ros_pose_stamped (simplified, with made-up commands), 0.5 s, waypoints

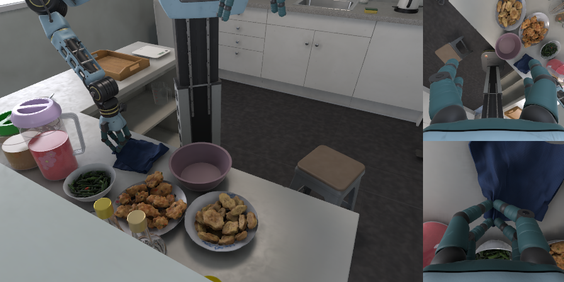R 255 -380 61, 1 1 -100, 52 86 1, 0, tips 18 -8 131, 19 7 132, -19 8 132, -19 -7 132. L 495 -5 535, 0 0 -100, 0 -100 0, 112, tips 19 66 131, 19 -66 131, -19 -66 131, -19 66 131. Camera 1120 -270 678, -77 21 -60, 27 96 -1
right_pose: {position: {x: 0.2554, y: -0.3797, z: 0.0609}, orientation: {x: 0.268, y: 0.963, z: 0.004, w: 0.002}}
right_gripper: {position: 0.0000}
right_thumb: {thumb_x: 0.0183, thumb_y: -0.0078, thumb_z: 0.1309}
right_index: {index_x: 0.0186, index_y: 0.0069, index_z: 0.1315}
right_middle: {middle_x: -0.0186, middle_y: 0.0082, middle_z: 0.1320}
right_ring: {ring_x: -0.0186, ring_y: -0.0069, ring_z: 0.1317}
left_pose: {position: {x: 0.4949, y: -0.0052, z: 0.5351}, orientation: {x: -1.000, y: 0.000, z: 0.001, w: 0.001}}
left_gripper: {position: 0.1117}
left_thumb: {thumb_x: 0.0186, thumb_y: 0.0661, thumb_z: 0.1310}
left_index: {index_x: 0.0186, index_y: -0.0661, index_z: 0.1310}
left_middle: {middle_x: -0.0186, middle_y: -0.0661, middle_z: 0.1310}
left_ring: {ring_x: -0.0186, ring_y: 0.0661, ring_z: 0.1310}

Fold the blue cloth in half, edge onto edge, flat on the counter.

right_pose: {position: {x: 0.2633, y: -0.3736, z: 0.0729}, orientation: {x: 0.251, y: 0.968, z: 0.003, w: -0.001}}
right_gripper: {position: 0.0003}
right_thumb: {thumb_x: 0.0184, thumb_y: 0.0190, thumb_z: 0.1140}
right_index: {index_x: 0.0186, index_y: -0.0317, index_z: 0.1016}
right_middle: {middle_x: -0.0186, middle_y: -0.0315, middle_z: 0.1011}
right_ring: {ring_x: -0.0186, ring_y: 0.0309, ring_z: 0.1018}
left_pose: {position: {x: 0.4948, y: -0.0050, z: 0.5351}, orientation: {x: -1.000, y: -0.001, z: 0.001, w: 0.001}}
